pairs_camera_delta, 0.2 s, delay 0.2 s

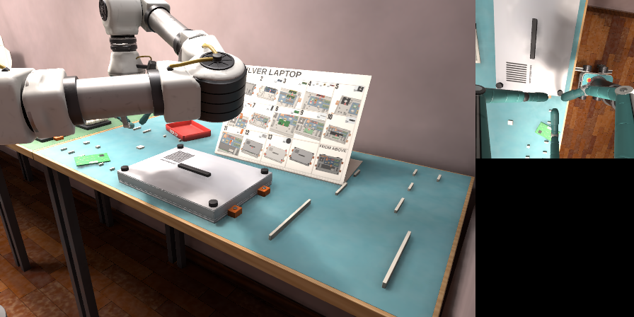R -263 -64 879, 1 92 38, -86 20 -47, 27, tips 0 -20 168, 17 10 167, -17 10 167. Base. Camera 418, -1 -92 -39

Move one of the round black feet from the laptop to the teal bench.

position x=-23 y=+56 z=+24 rotation rx=-0.2 ry=-24.2 rz=-10.1 thumb thumb_x=+0 thumb_y=+0 thumb_z=+0 index index_x=+0 index_y=+0 index_z=+1 middle middle_x=-1 middle_y=+0 middle_z=+1
